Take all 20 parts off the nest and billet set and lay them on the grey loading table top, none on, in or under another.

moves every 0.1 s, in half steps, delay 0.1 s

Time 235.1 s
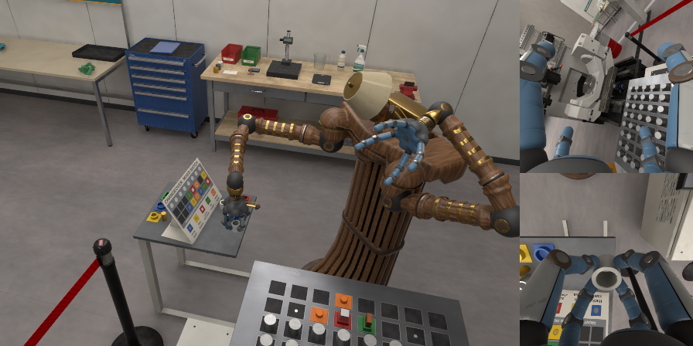C537 R480842592501600500416500446038t500471678i529500679m500529679r472500678e495755694 L607672503422528445449522583195t500610679i610500679m500390679r390500679e709708468

R453538608
R453536608
R453536608
R453536608
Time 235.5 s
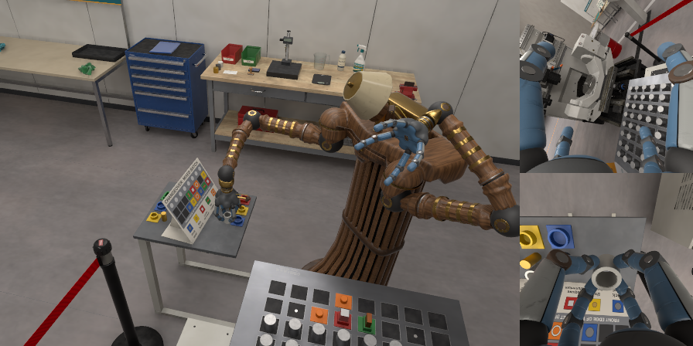C537 R468850616501600500416500446038t500471678i529500679m500529679r472500678e502759712 L607672503422528444449522583195t500610679i610500679m500390679r390500679e709708468

R454536606
R456538604
R459542594
R465550579e521532526
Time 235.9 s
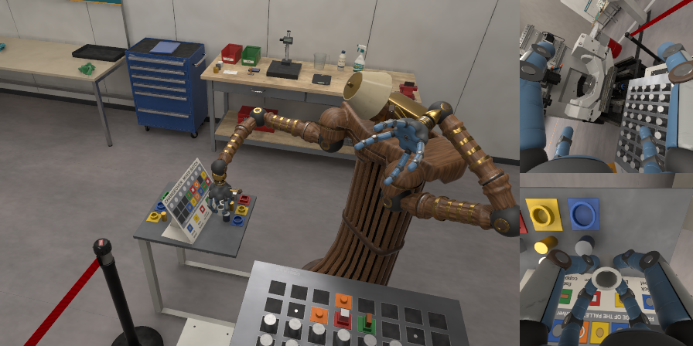C537 R458859639501600500416500446038t500471678i529500679m500529679r472500678e510762725 L606672503422528444449522583195t500610679i610500679m500390679r390500679e709708468

R478562553
R491568527
R499564508
R502554500
